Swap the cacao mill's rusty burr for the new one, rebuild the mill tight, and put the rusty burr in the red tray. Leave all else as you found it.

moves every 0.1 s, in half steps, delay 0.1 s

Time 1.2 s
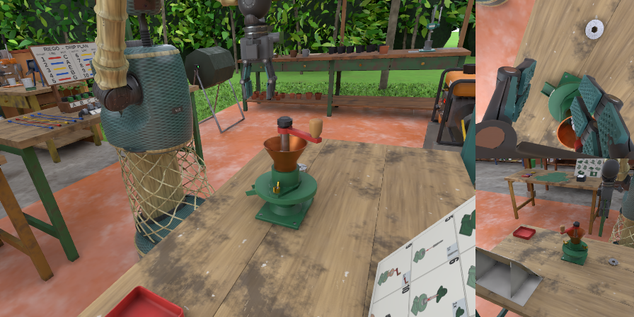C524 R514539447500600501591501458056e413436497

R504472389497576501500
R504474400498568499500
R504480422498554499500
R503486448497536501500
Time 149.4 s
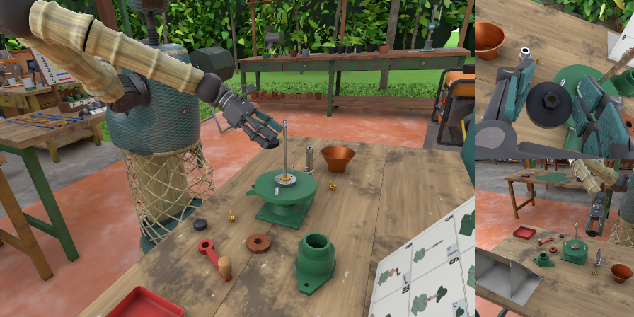C524 R520566435574558466457501410057e377478423

R513388449
R517396442500504500500
R519420432500504500500e498454537
R521446424500506500500e508476521
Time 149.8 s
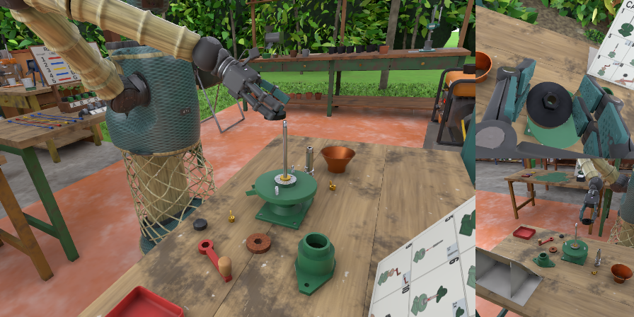C524 R524543422573558464455501411057e372462435

R519476432
R513498449498504499500
R507514472
R503524488
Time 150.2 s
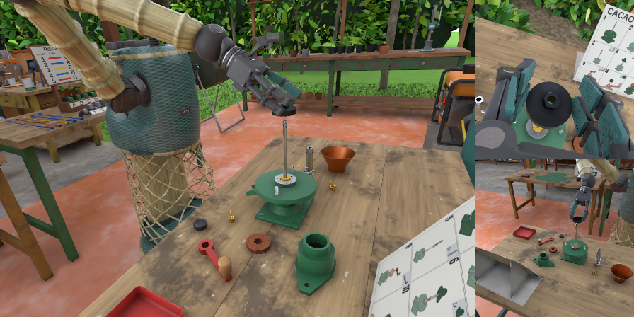C524 R527539409572558461453500412057e374459437

R501518498
hold
hold
hold
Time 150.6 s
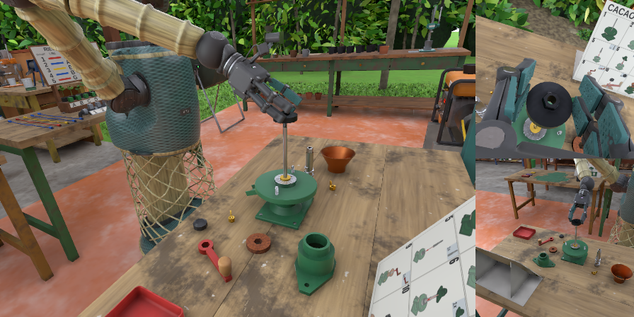C524 R528542408572558461452500412057e376461435

hold
R500500500
R499502502
R499504502
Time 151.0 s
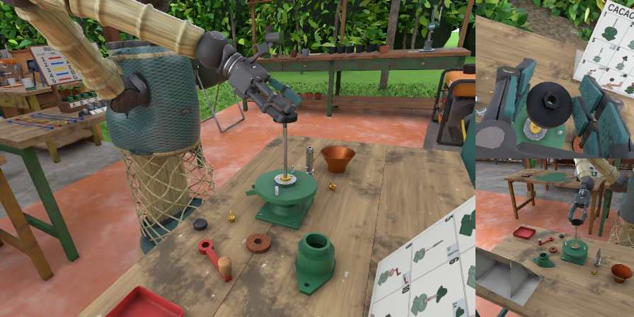C524 R528542408572558461452500412057e376461435

R499508502
R500508500500498500500
R502508501
R499506502
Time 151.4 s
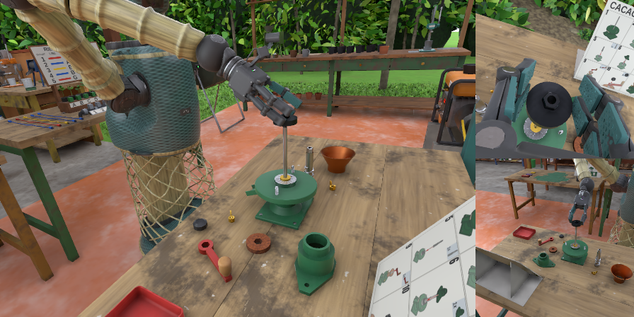C524 R528544408572558462453500412057e376462434

R499508502
R500508500
R502506501
R502504501
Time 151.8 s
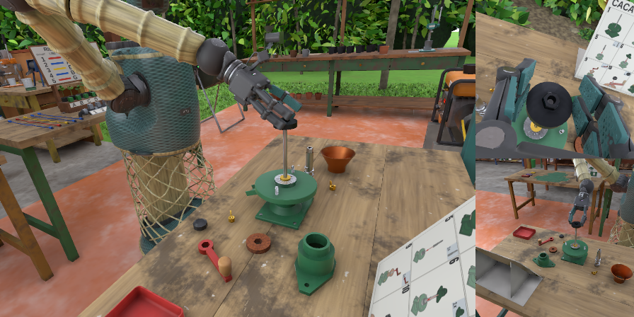C524 R528547408572558462453500412057e376464433

R503504499
R501504503
R500502504e497508492
R499504502
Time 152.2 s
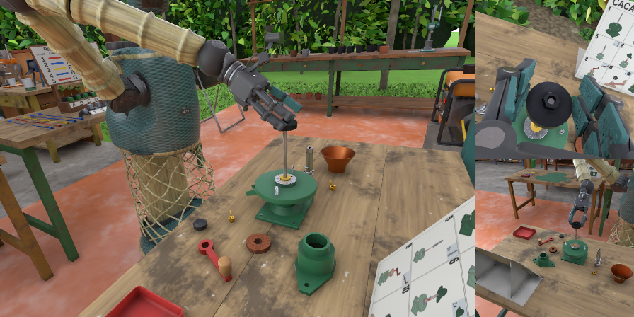C524 R528547408572558462453500412057e376464433

R499504497
R501504498
R504506502
R501500503
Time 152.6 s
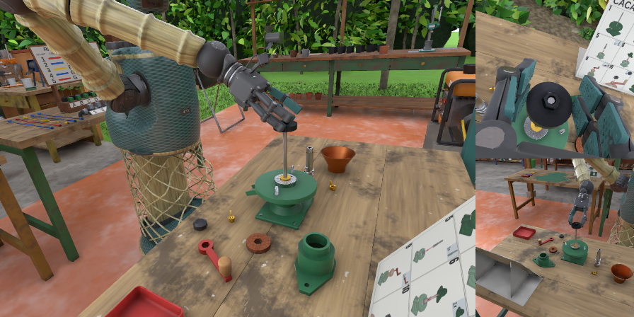C524 R528548408572558462453500412057e376465432

R496498503
R497500501
R502500501
R502504501
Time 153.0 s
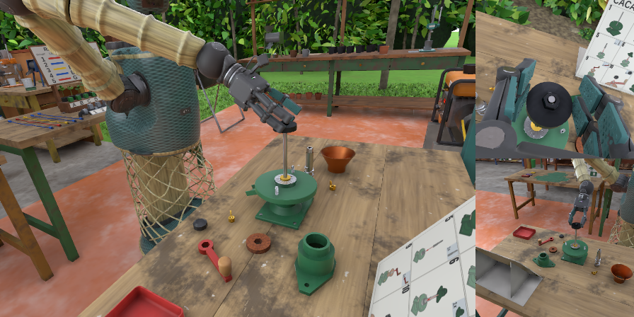C524 R527548408572558462453500412057e376466432

R501504503
hold
R500500500
hold
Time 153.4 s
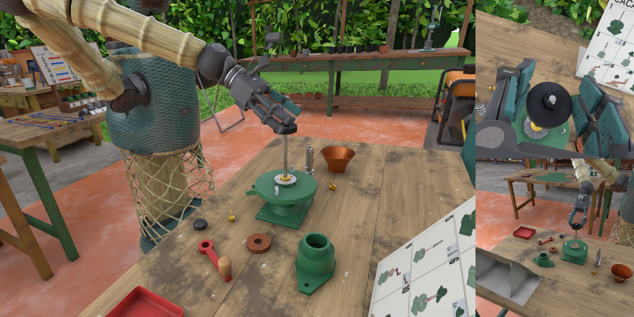C524 R527549408572558462453500412057e376466431

hold
R501516503
R501536503
R502554501
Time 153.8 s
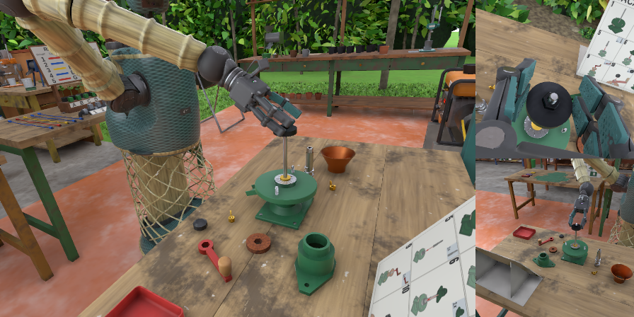C524 R527552408572558461453500412057e377467431

R499564502e507554463
R499568502
R501568503
R501568503
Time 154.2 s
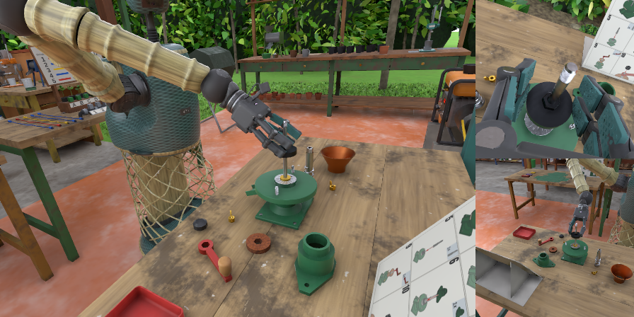C524 R527566408572558462453500412057e379477424

R500564504
R500554504
R500540504
R500518504
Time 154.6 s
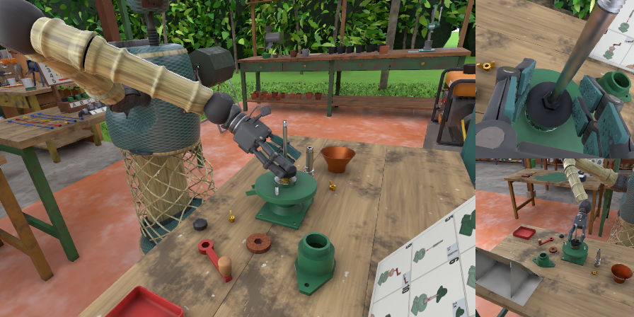C524 R527580409572558462453500412057e381487418

hold
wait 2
R501498503
R501500503
R501502503
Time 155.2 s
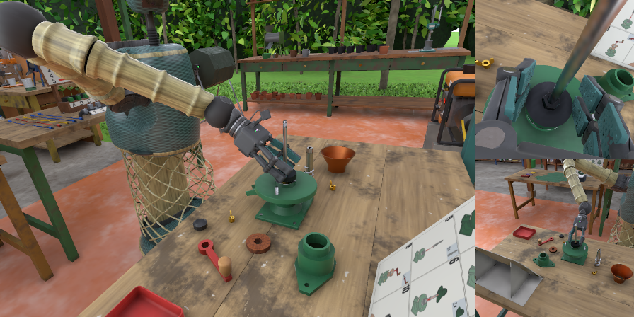C524 R527582409572558462453500412057e382489417

R501504503
R501506503
R501508503
R502500501
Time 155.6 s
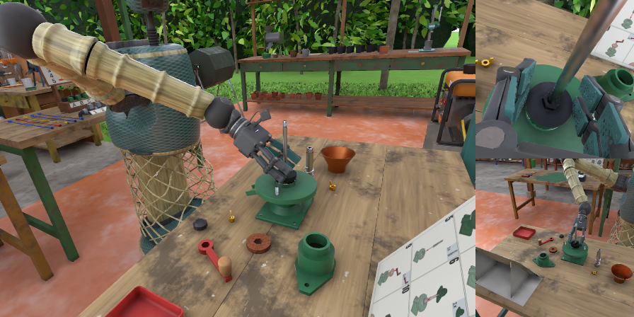C524 R527582409572558461453500412057e382489417

R501500503
hold
hold
hold
hold
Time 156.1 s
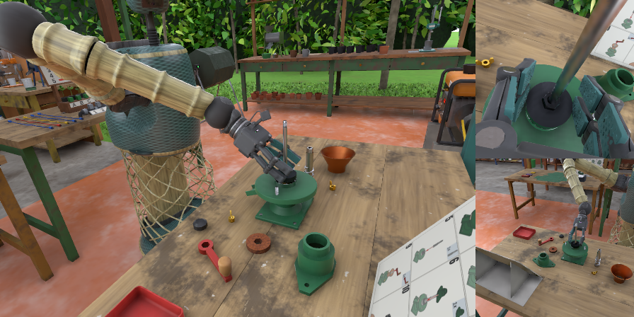C524 R527582409572558462453500412057e382489417

R499498502
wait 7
R499498502500500500513
hold
hold
R500500500
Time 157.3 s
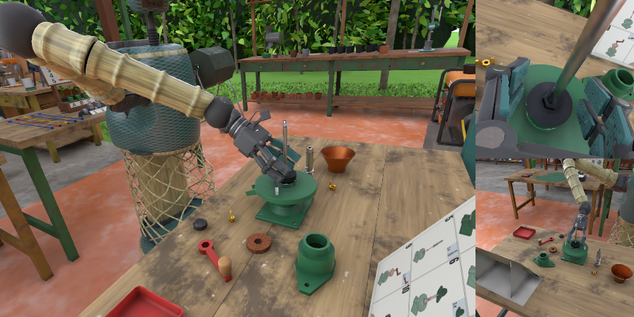C524 R527582409572558462453500412070e382489417

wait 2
R499498502
R486488511
R470478521
R457468530
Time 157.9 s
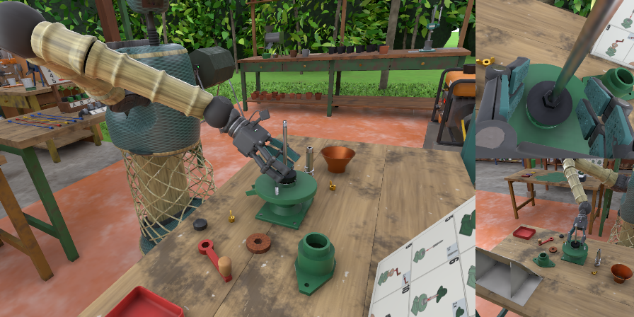C524 R526581409572558462453500412070e380488417

R456466541500502500472
R477480558
R506496576e524490505
R536508592e565492507
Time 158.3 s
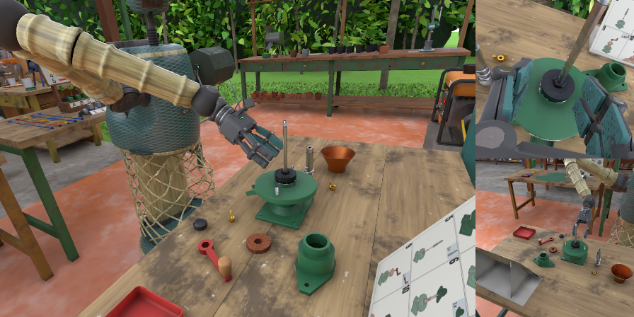C524 R518575419572557461452500412052e373484419

R555512602500502500500e598490514
R570510589500504500500e613490519
R575510569e609490523
R562508547e582496519
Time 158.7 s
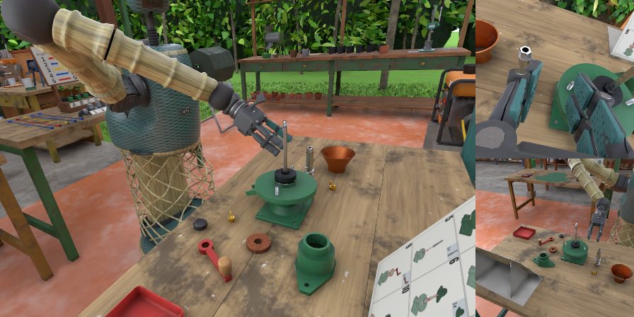C524 R529577439571558460451500413042e392482422

R539504530500500500500e549502513
R518500513
hold
hold
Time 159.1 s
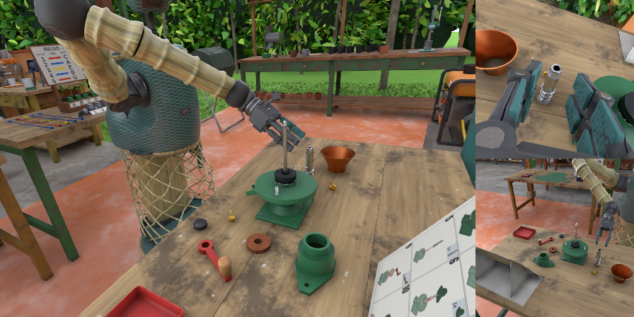C524 R538578446571558459450500413042e405481425

hold
R511508496
R520518492500502500500
R528528487
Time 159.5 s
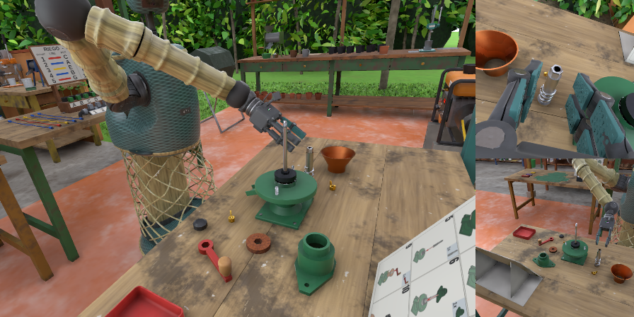C524 R539578446571558459450500413042e406482425

R532530484
R531530482
R529528485e525528494
R523524489
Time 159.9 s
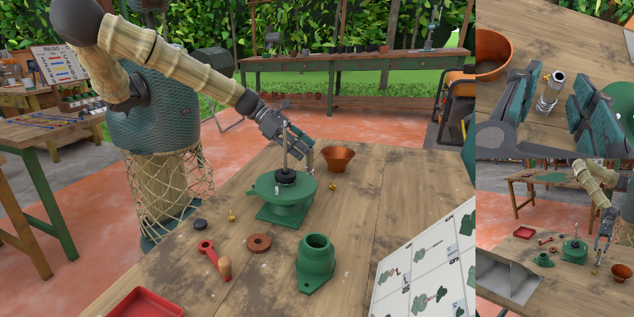C524 R546585442570558459450500414042e413486425

R518518491
R509510495
R503502499
hold
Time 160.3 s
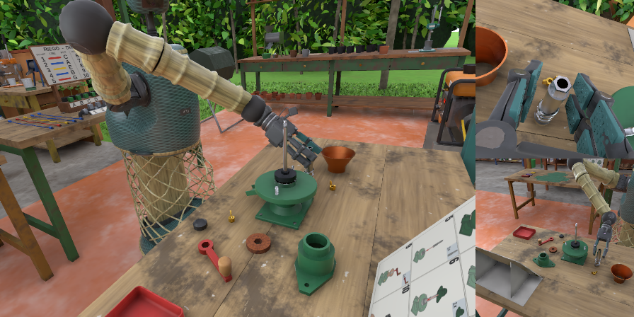C524 R550589440570558459450500414042e416490425

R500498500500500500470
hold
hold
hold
